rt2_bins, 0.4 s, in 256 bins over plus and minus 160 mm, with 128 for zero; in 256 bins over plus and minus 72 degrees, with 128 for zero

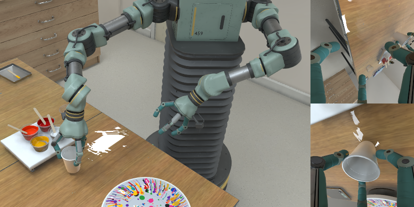R 569 -543 79, 24 -12 -96, 4 99 -12, 62, tips 0 -39 146, 34 19 147, -34 20 147. L 444 -209 109, 8 -67 -73, 90 -26 34, 99, tips 0 58 147, 50 -29 147, -50 -29 147. Camera 1423 -353 935, -80 8 -59, 7 100 5

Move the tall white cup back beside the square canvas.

0 128 128 121 128 128 128 169 128 128 128 128 128 128 128 128 128 128 128 128 128 128 128 76 128 128 128 128 128 128 128 128 128
